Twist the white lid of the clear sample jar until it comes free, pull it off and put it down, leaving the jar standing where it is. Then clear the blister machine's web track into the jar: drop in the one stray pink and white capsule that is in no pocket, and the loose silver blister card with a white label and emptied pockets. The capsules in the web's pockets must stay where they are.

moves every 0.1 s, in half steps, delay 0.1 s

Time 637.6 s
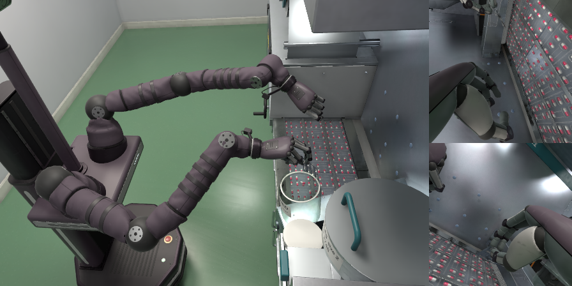C544 R554684414573568492567427488001t515534639i524550641m507551640r491536557l478535552e430691360 L578682470572567516478500598015t515480621i516435623m507465580r491468571l478468563e450669514

R498442500e500444502 L496442500e501444494
R498442500e502444502 L496442500e501444494
R498442500e502446502 L496444500e501446492
R498450500e500454502 L496450500e501452492
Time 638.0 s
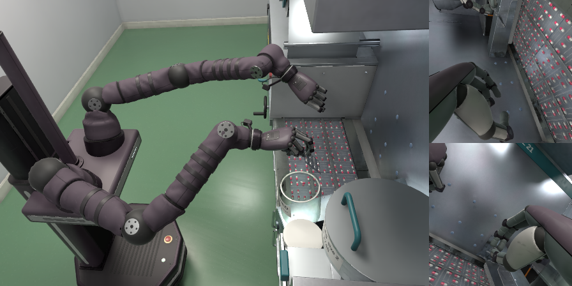C544 R554674414573568492567427487001t515534639i524550641m507551640r491536557l478535552e430681360 L578672470572567516478500598015t515480621i516435623m507465580r491468571l478468563e449659514

R496458500e500460502 L496458500e502460496
R496470500e500468502 L496470500e502468500
L496484500
hold
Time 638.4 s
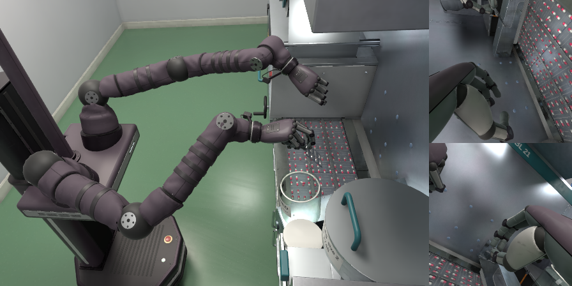C544 R554668414573568492567427487001t515534639i524550641m507551640r491536557l478535552e430675360 L578667470572567516478500598015t515480621i516435623m507465580r491468571l478468563e450653515

hold
hold
hold
Re502490502
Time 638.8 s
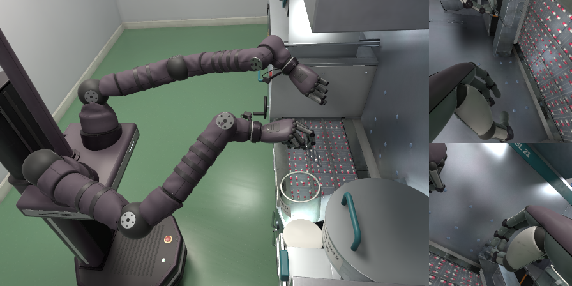C544 R554668414573568492567427487001t515534639i524550641m507551640r491536557l478535552e430675360 L578667470572567516478500598015t515480621i516435623m507465580r491468571l478468563e450653515

R498496500e499464492
Re497434484
Ri498492497m499496499e495410484
Re495406490
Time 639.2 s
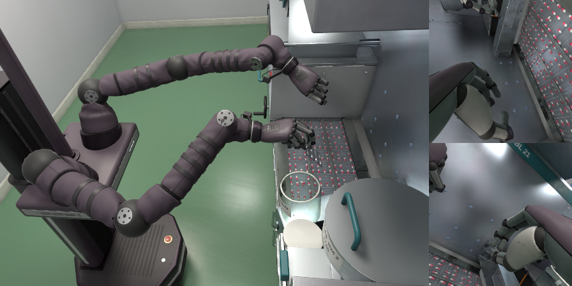C544 R554668414573568492567427488001t515534639i523550641m507551640r491536557l478535552e430666357 L578667470572567516478500598015t515480621i516435623m507465580r491468571l478468563e450653515

Re492402497
Re492408505
Re491404513
Re492410519
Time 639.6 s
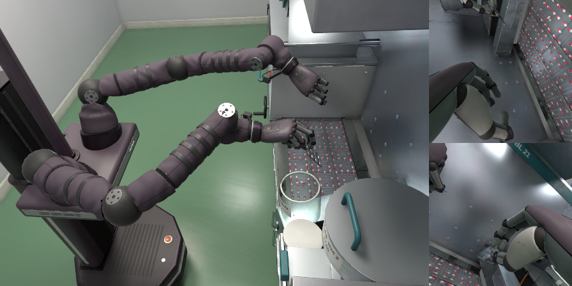C544 R554668414573568492567427488001t515534639i523549641m506551641r491536557l478535552e428654357 L578667470572567516478500598015t515480621i516435623m507465580r491468571l478468563e449653515

Re490412525
Re491418531
R498498500e491422537
Re490426541
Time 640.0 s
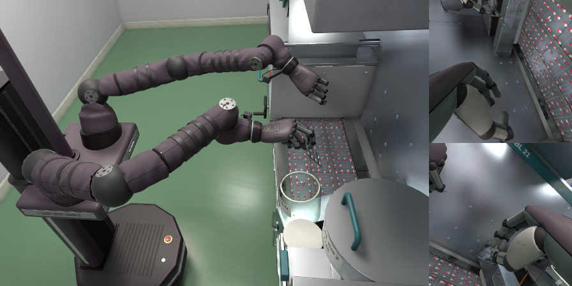C544 R554668414573568492567427488001t515534639i523549641m506551641r491536557l478535552e426638360 L578667470572567516478500598015t515480621i516435623m507465580r491468571l478468563e450653515

R496498500e490432545
Re490436547
Re490442551
Re491446553
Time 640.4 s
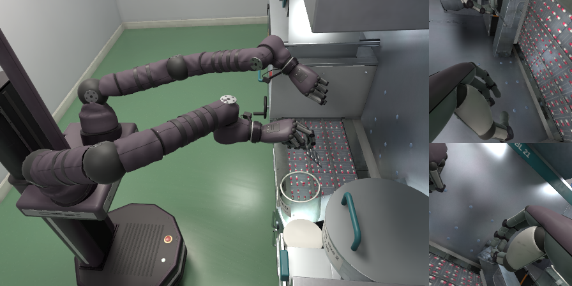C544 R554668414573568492567427487001t515534639i523549641m506551641r491536557l478535552e424622369 L578667470572567516478500598015t515480621i516435623m507465580r491468571l478468563e450653515

Re491450557
Re493456557
R498496498t502512496i499493496m500494497e493460559
Re493466559
